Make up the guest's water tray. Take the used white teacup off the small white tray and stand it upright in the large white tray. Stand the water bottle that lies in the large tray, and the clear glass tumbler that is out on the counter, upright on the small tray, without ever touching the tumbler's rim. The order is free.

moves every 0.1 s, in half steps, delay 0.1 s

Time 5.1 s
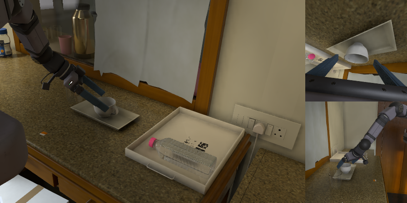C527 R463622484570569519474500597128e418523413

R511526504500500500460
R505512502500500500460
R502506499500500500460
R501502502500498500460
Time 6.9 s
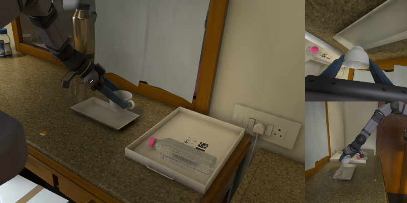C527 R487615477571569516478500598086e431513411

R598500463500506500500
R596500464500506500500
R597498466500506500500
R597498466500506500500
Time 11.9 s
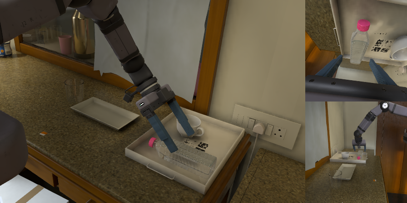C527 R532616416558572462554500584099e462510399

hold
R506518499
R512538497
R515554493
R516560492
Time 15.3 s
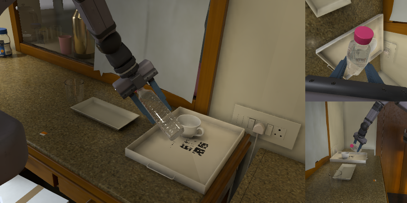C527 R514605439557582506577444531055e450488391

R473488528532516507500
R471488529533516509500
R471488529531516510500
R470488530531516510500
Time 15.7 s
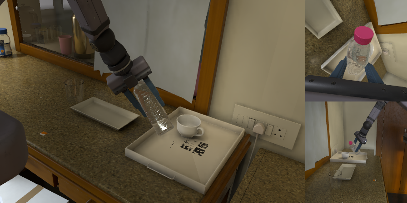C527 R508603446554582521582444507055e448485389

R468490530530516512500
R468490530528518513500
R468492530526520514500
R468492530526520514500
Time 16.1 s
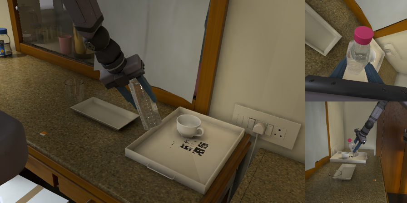C527 R501602453549581532587453484055e446483388

R468492530526520514500
R466494531526522514500
R464494532526524512500
R464496532526524512500
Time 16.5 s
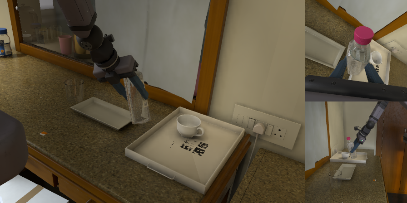C527 R494601460546579540587468462055e443483389

R465498534526524512500
R467500533527524512500
R462504537527524512500
R457510540527522510500
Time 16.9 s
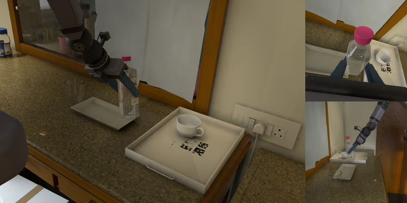C527 R486601467547574547580486442055e439486393

R456524543523516507500
R459536539518510505500
R473536523508506503500
R491524509
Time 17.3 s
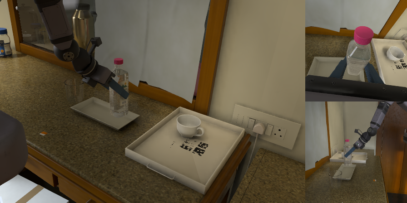C527 R477608476549570552573499432055e435494401

R497510499
hold
hold
R500496500
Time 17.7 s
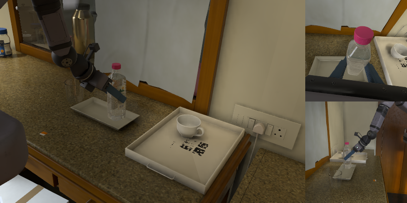C527 R476611477549570552573500432055e435495402

R500498500
R500508500
R499516498
R499516498
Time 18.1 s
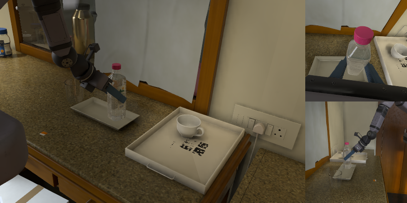C527 R477612477549570552573499432055e435497403

R499512498
hold
hold
hold
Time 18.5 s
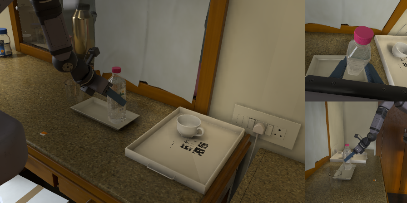C527 R477614477549569553573500432055e435498403

R500504500500500500535
hold
R500502500
hold
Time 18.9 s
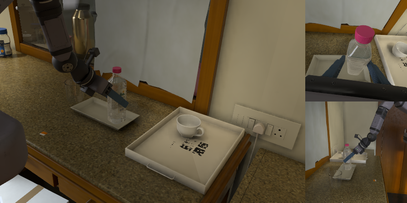C527 R477614477549569553573500432090e435498404

hold
hold
hold
R489488492
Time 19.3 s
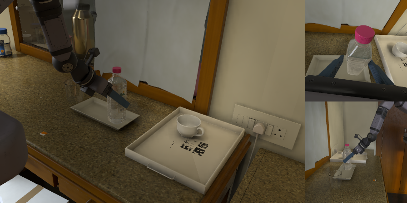C527 R477614477549569553573500432090e435498403

R475472479
R454454466501498502500
R431446461501494502510
R409456476500484500500
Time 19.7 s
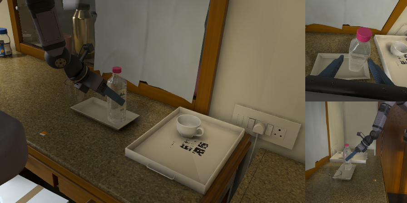C527 R469607471548569554574501433095e429488397

R395474496500474500500
R391492522502468499500
R393502545504466498500
R405504566504464498500
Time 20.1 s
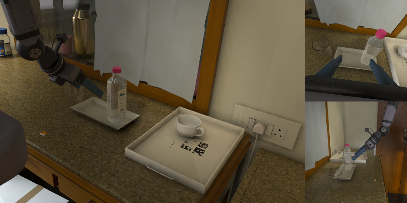C527 R446602473537568563586501449100e420485395

R416506581504464498500
R431506594506466499500
R445506600506468499500
R464510603506472499500
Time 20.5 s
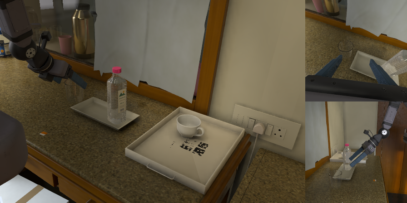C527 R430603488522566572595500470100e418490399

R480514595505478497500
R495516571505488497500
R502516541504496500500
R502508519
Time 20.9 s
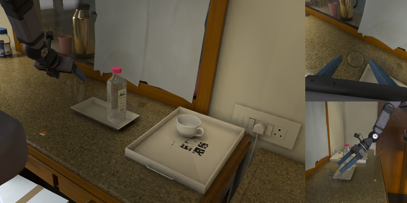C527 R425607509512563577599499486100e419503407

hold
hold
hold
R502516504
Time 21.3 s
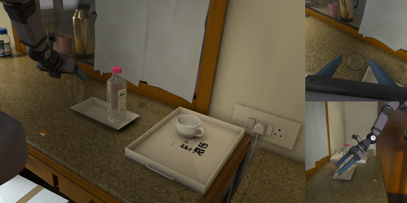C527 R425607510511562578599500486100e420504407

R503532507
R503552512
R503564516
R503568516
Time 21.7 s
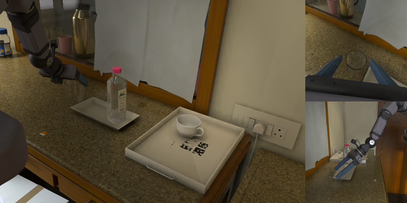C527 R425618513511562578599500486100e420513411

R502556514
R502538508
R502520504
R501508502
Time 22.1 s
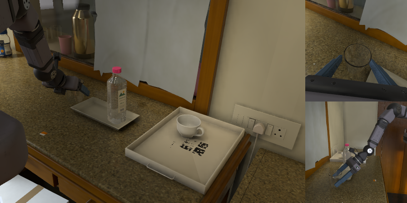C527 R426627515511562578599500486100e420522414

hold
hold
hold
R500502500500498500460
R500502500500498500460
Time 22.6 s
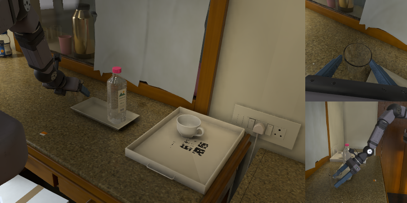C527 R426627515511562578599500486100e420523414

R500502500500500500460
hold
hold
R500500500500500500460
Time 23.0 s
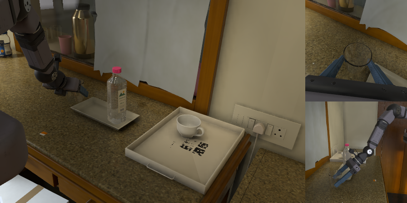C527 R426628515511562578599500486074e420523414

R500500500500500500490
R500500500500500500490
R500500500500500500490
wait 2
R500486500
R504470498
R515448491500508500500
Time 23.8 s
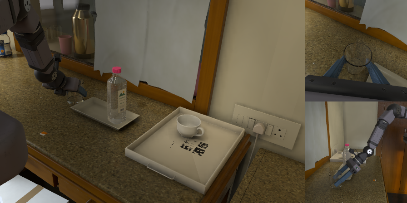C527 R426626515511562578599500486075e420520413

R527438477500518500500
R539454466502526499500
R553480458502530499500
R559494455500534500500
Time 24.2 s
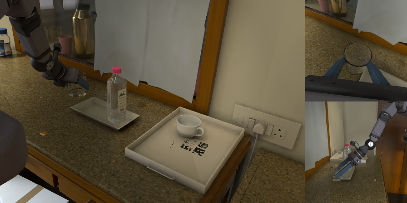C527 R433616509522562575596500472075e420510410

R556496454500534500500
R551498454499534498500
R550502457501534497500
R544516462502530499500
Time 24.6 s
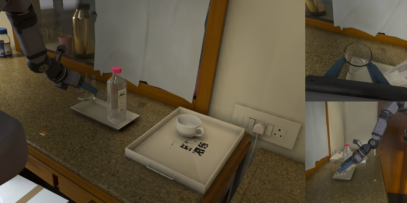C527 R445616499540562567586500448075e419508409

R534530469500524500500
R520532482500514500500
R506524495
R502512499
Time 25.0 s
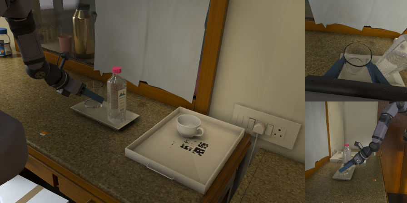C527 R451622494550562561577500437075e419513411

R500502500
hold
hold
R499510498
